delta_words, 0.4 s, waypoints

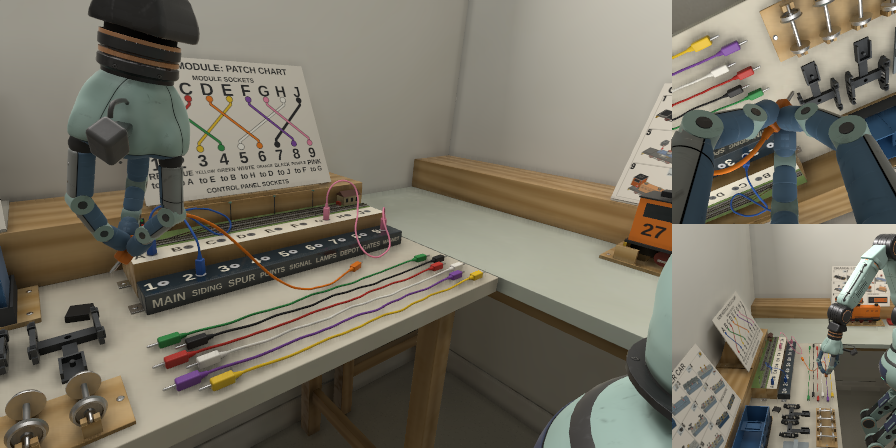R -196 141 348, -23 97 4, -94 -23 25, 3, tips 0 -13 146, 3 1 144, -11 7 146. Base. Camera 326, 1 33 94, 100 -4 0

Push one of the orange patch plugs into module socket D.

R up 2 near 2 tipaway 0 close 3t499510494i502501501m508489493 B499500500
